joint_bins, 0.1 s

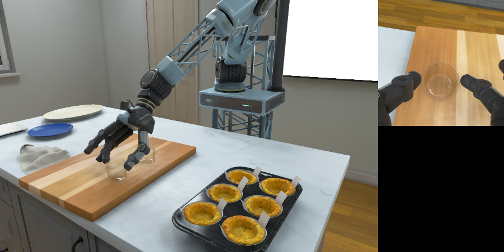R joints -44 50 -54 114 127 35 -17, 854 45 86, 71 5 -70, 10 -99 3, 61, tips 0 -43 176, 30 95 176, 0 41 178, -30 95 176. Torso joints 573. Camera 1339 657 428, -77 -56 -30, -58 81 -1

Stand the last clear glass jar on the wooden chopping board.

124 119 125 134 122 125 129 118 128 125 128 128 133 125 128 131 128 128 134 125 128
